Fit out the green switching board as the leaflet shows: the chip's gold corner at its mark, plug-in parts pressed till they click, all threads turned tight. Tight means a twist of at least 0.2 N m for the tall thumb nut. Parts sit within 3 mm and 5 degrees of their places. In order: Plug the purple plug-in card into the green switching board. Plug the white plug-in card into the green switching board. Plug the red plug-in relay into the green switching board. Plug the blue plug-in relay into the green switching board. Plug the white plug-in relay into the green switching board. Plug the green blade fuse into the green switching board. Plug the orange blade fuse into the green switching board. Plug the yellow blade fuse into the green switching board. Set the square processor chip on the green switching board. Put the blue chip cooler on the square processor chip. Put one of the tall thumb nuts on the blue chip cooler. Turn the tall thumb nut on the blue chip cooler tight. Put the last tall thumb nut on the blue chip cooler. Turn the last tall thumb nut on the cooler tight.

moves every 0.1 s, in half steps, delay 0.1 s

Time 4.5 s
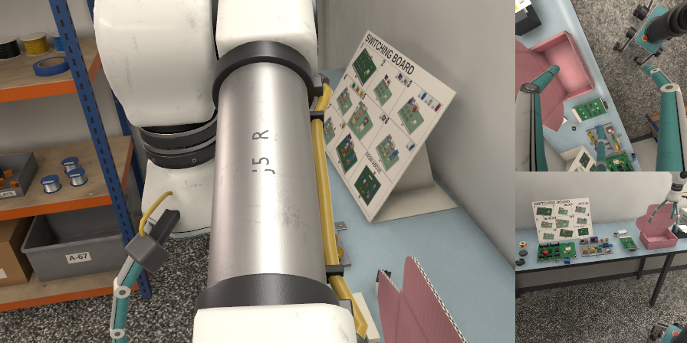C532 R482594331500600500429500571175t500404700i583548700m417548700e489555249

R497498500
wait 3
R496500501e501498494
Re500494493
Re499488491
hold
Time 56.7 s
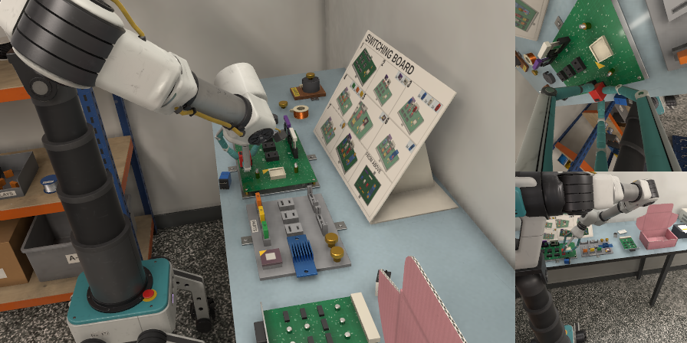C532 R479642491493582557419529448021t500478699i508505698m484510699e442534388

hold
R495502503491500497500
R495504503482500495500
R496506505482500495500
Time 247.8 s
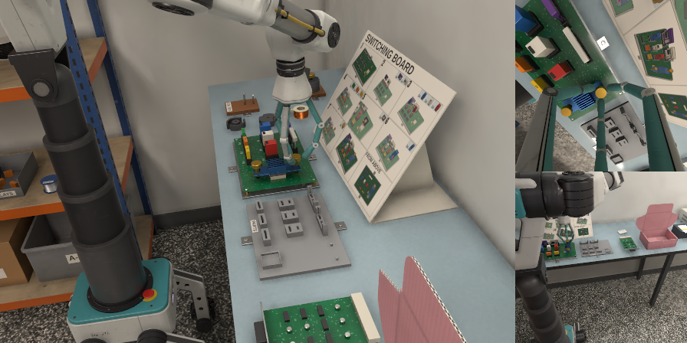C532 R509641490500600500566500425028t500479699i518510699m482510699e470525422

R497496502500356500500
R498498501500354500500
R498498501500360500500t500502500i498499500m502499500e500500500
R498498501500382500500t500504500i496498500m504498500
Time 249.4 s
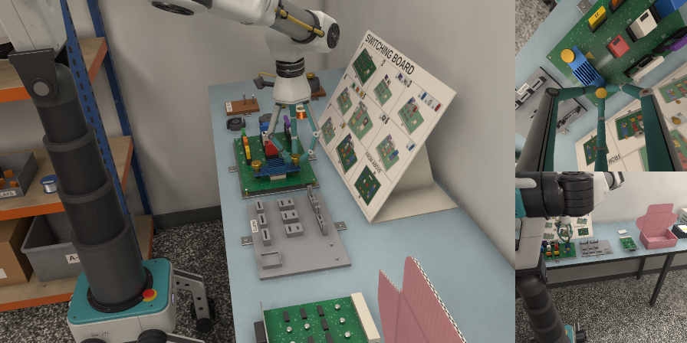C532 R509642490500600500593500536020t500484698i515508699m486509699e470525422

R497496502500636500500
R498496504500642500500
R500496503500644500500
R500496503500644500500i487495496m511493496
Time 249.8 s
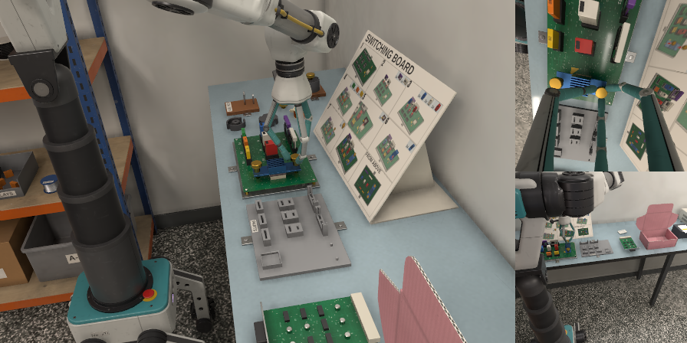C532 R509642490500600500596500472020t500484699i515508699m486509699e470525422

R498496501500644500500e501500502
R498496501500646500500
R498496501498646501500
R498498501498646501500
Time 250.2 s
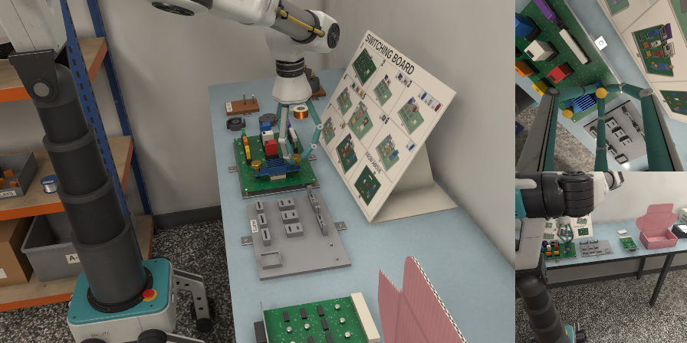C532 R509642490500600500535500406020t500484699i515508699m486508699e470525422

R498498501498644501500
R498496501499644498500e500502500
R498496501499644498500
R498496501499644498500
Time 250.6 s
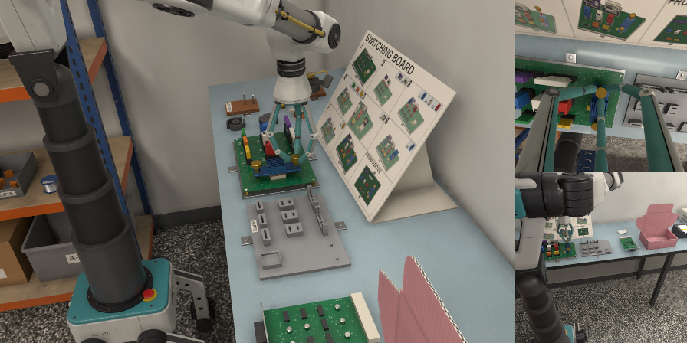C532 R509642490499600500465500406020t500484699i515508699m486508699e470526422

R498498501500644500500e500502500
R498498501500646500500
R498496501500646500500
R497496500500646500500
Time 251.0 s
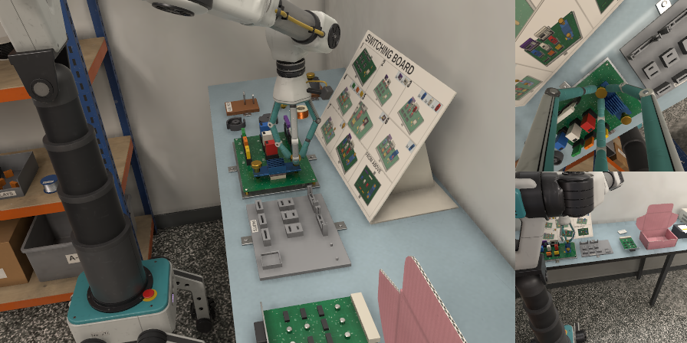C532 R509642490500600500408500462020t500484699i515508699m486508699e470525422

R497498500500644500500e500502500
R497498500500644500500
R496498501500644500500
R496498501500644500500
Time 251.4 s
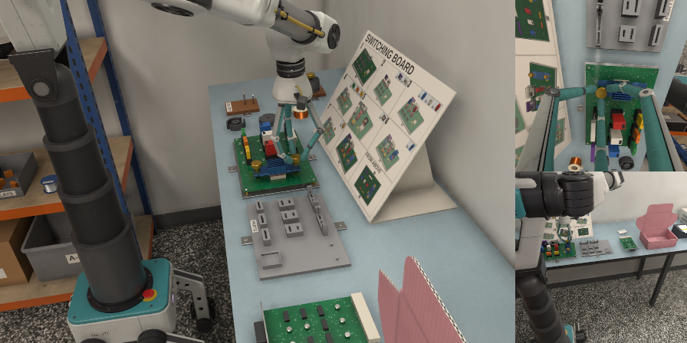C532 R509642490500600501409500542020t500484699i515508699m486508699e470525422

R497498502500644500500e501502502
R497498502500644500500
R497496502500646500500
R497496502500626500500
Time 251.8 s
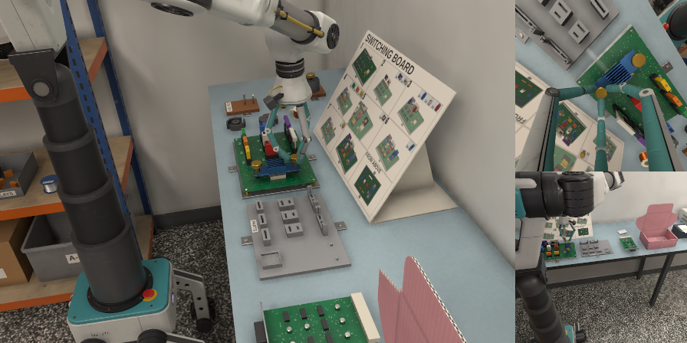C532 R509642490501600501468500595020t500484699i515508699m486508699e470525422

R497498502501592502500
Rt500504499i493497498m506496498
R498496501500512500500t500500501i500500501m501500500
R498496501500468500500t500499500i501500500m499501500e502498503
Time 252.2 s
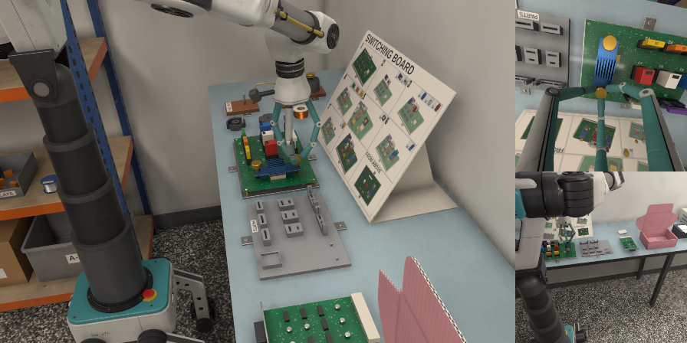C532 R509642490500600501527499596021t500484699i515509699m486508699e470526422

R498498501500420500500t500499500i501501500m499501500
R497498502500384500500t500498499i501501499m499501499
R498498501500366500500
R498498501499360498500m499500500
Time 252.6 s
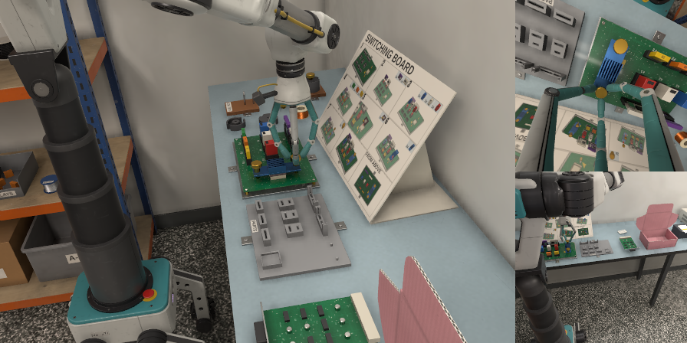C532 R509642490500600501483499599025t500481699i516510699m484510699e470526422

R498498501499358498500i501500500e500500500
R497498502500356500500t500499501m499501501
R497496502500356500500
R498498501500356500500m499500500
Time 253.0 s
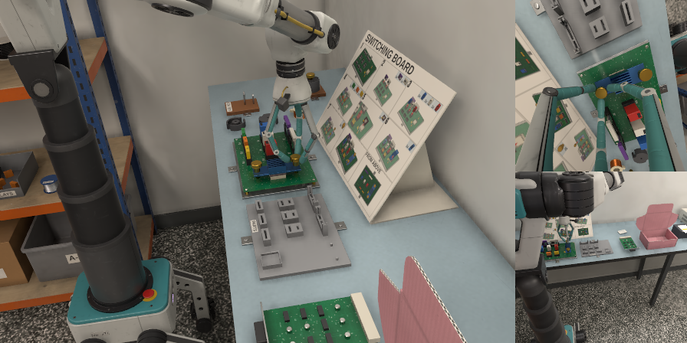C532 R509642490500600500417499556027t500480699i517510699m483510699e470526422

R498498501500356500500i501501501e500500500
R498498501500356500500
R498496504500356500500
R497498502500356500500t500499500
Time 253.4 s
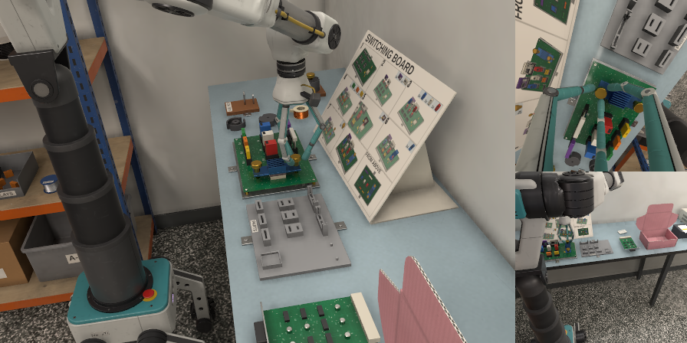C532 R509642490499600500401499488029t500480700i518511700m482510699e470526422

R497498502502356499500
R497498502502356499500e500500500
R498496501502356499500
R498496501500356500500
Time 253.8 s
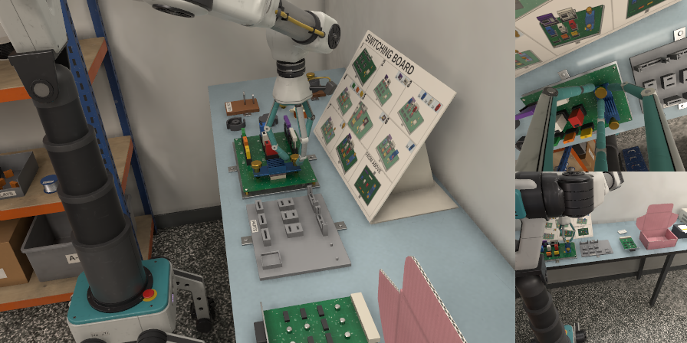C532 R509642490499600500441500419029t500479700i518511700m482510699e470526422

R497498502500356500500
R497498502500356500500
R497498502500356500500e500498500
R498498501500356500500
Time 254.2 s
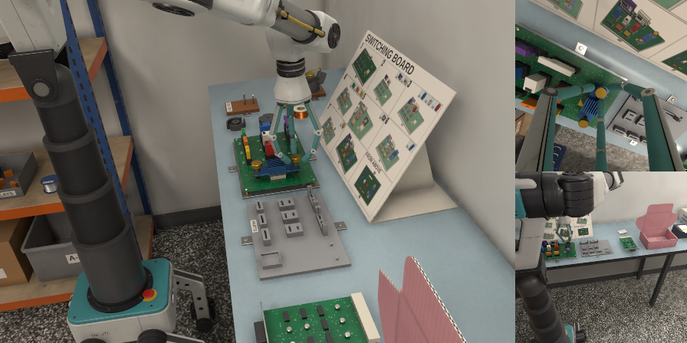C532 R509642490499600500518500402029t500479700i518511700m482510699e470526422

R498498501500356500500
R498498501500356500500
R498498501502356499500
R498496501502356499500e498496494
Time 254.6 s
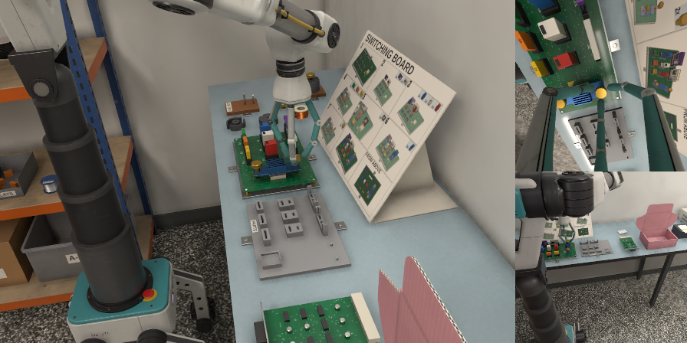C532 R509642490500600499584500446029t500479700i518511700m482510699e471525423

R497498502500356500500
R498496501499370498500t500505500i495497500m504498500
R497498502500398500500
R498496501500432500500t500505500i495497500m504498500
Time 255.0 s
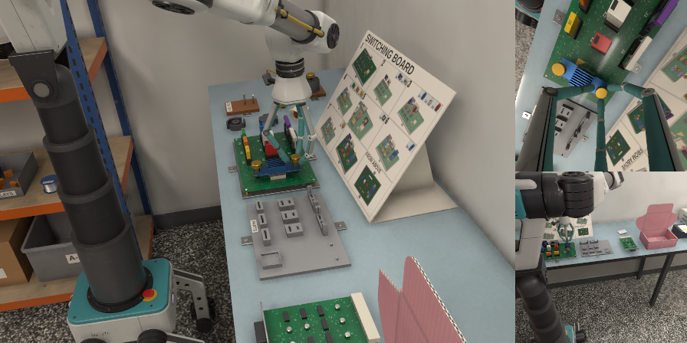C532 R509642490500600500597500523027t500480700i517510700m483510699e471525422

R498498501500464500500t500501500i498498499m501500500
Rt500506498i492494497m508497498
R498498501t500511496i485490494m515493495
Rt500510496i487491494m513494495
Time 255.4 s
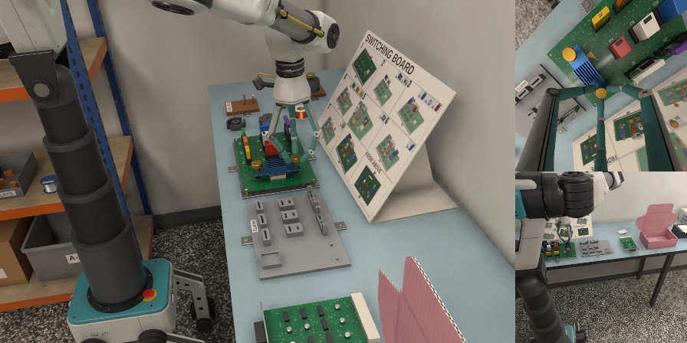C532 R509642490500600500586500551022t500483700i514509700m485508700e470525422

Ri488491495
Ri487491495
Rm513495495
Rt500510497
Rm514494495
R498496501i486490494
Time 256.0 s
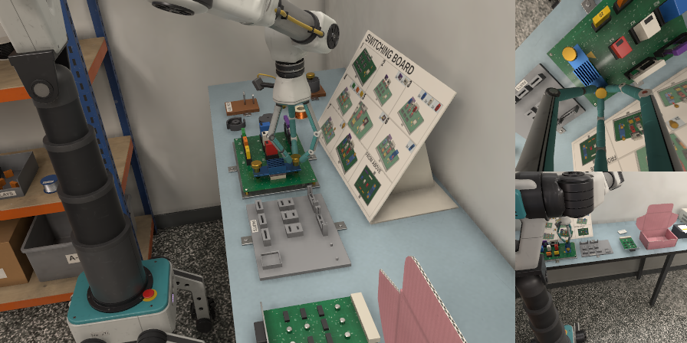C532 R509642490500600500586500551020t500484699i514509700m486508699e470525422

Rt500511497
Ri485490494m515494495
hold
Ri484490494
R498496501500502500500t500512496i484489493m516493494
R498496501500518500500i483489493
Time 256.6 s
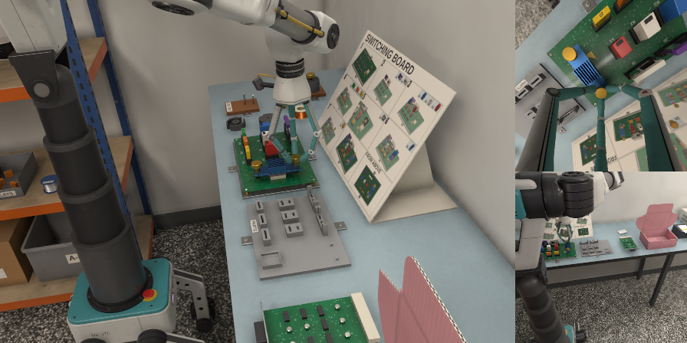C532 R509642490500600500586500551020t500484699i514508700m486508699e470525422

R498496501500542500500
R498496501500578500500m516492494
R498496501499610498500i482491493
R498496501499630498500e500496500
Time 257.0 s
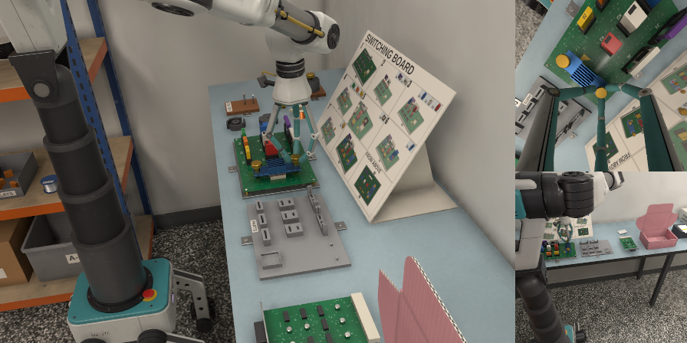C532 R509642490500600500597500525020t500484699i515507700m487508699e470525422

R498496501500640500500
R498496501500642500500
R498496501500644500500
R498496501500644500500
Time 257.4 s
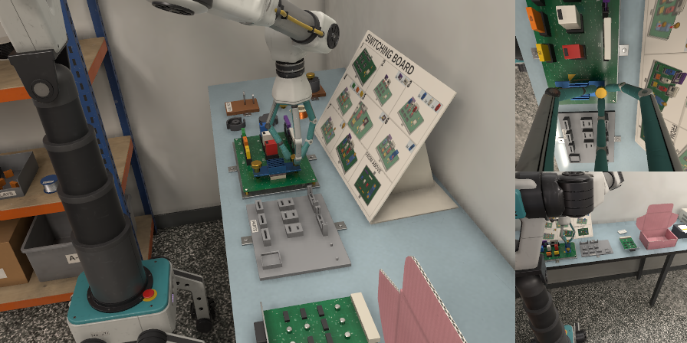C532 R509642490500600500587500450020t500484699i515507699m487508699e470525422

R498496501500644500500t500513496i481492493m515491494e500500500
R498496501500644500500
R498496501500642500500
R498496501500642500500
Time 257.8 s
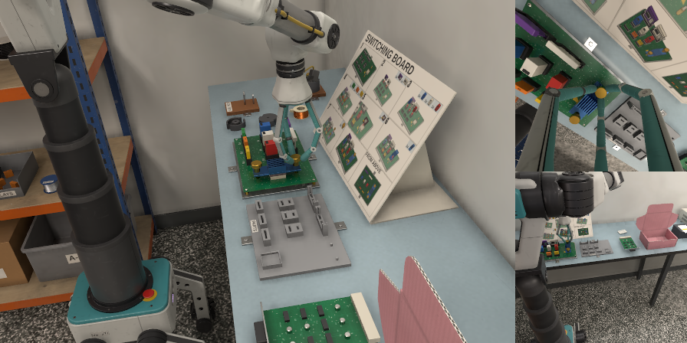C532 R509642490500600500523500403020t500484699i514508699m486508699e470525422

R498496501500644500500
R498496501498644501500e500500500
R498496501498644501500
R500496500500644500500
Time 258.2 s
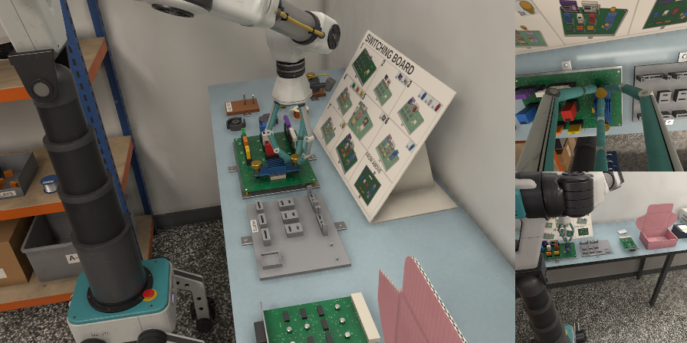C532 R509642490499600500445500416020t500484699i514508699m486508699e470526422

R498496501500644500500
R497496500500644500500e500500500
R497496500500642500500i482489493m517490493
R497496500498642501500
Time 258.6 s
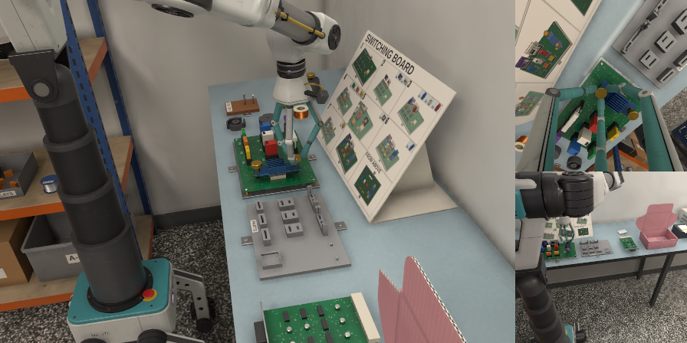C532 R509642490499600501401499483020t500484699i514509699m486508699e470526422

R497496500500644500500
R498496501500644500500
R498496501500644500500e501500502
R498496501498644501500
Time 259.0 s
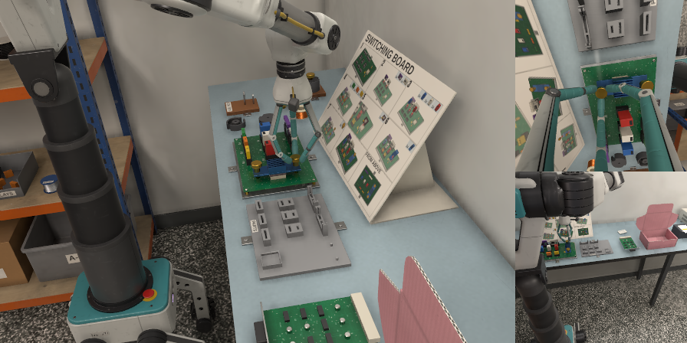C532 R509642490500600501420499560019t500484699i514508700m486508699e470526422

R498496501498644501500
R498496501500644500500
R498496501500638500500
R498496501500608500500i481491492
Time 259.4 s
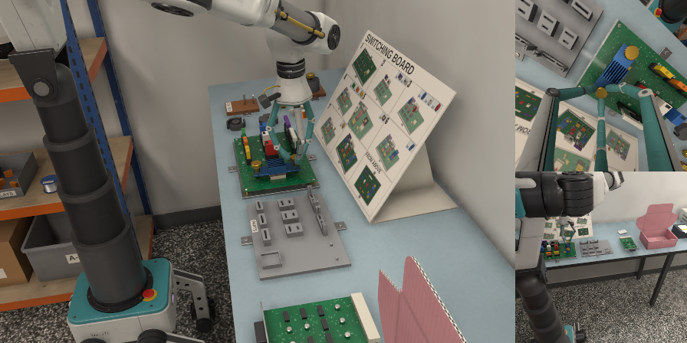C532 R509642490500600501488499599019t500484699i515508700m486508699e470526422

R498496501500570500500t500509497i485493494m512492495
R498496501499528498500t500503499i495498498m504497498
R498496501499492498500t500499500i501500500m499500500e502498503
R497496502500444500500t500499500i501500500m499500500e502498503
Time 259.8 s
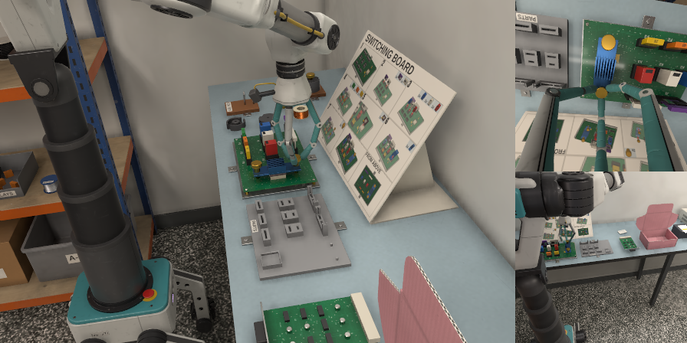C532 R509642490500600501526499597021t500484699i516509700m486509699e470526422

R497498502500402500500t500498500i501500500m498501500
R497498502500374500500t500498500i501501500m498502500
R497498500500362500500
R497498500500358500500i501501500e500500500
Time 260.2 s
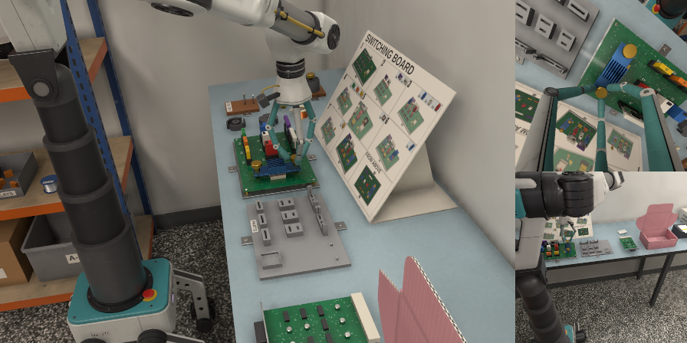C532 R509642490500600501474499596026t500481699i517510700m484510699e470526422

R498498501500358500500t500499500m499500500
R497498502500358500500
R497498502500358500500t500499500
R497498502500356500500
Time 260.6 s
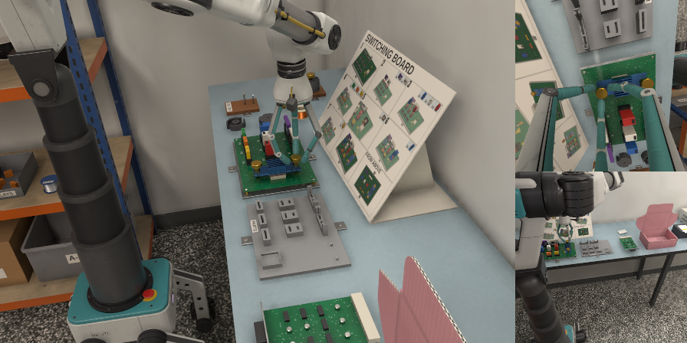C532 R509642490499600500408499539028t500480699i518511700m482510699e470526422

R497498502502356499500
R497498502502356499500e501500502
R498496501500358497500
R500496503499358498500
